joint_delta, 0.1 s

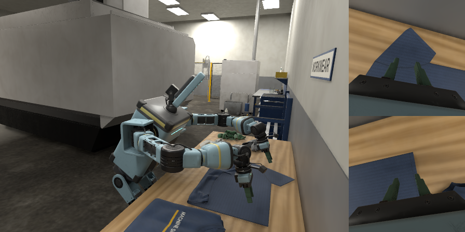R joints 122 40 -92 87 79 -78 48, 639 -241 898, 29 0 -96, 0 -100 1, 42. L joints 120 35 -88 74 72 -72 42, 707 246 908, 42 1 -91, 0 -100 -1, 42. Torso joints 363. Base. Camera 690 -1205 1449, -40 89 -20, 91 41 2

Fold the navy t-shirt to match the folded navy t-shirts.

R499500500499500501500500 L476483500465452565503500 B500500500
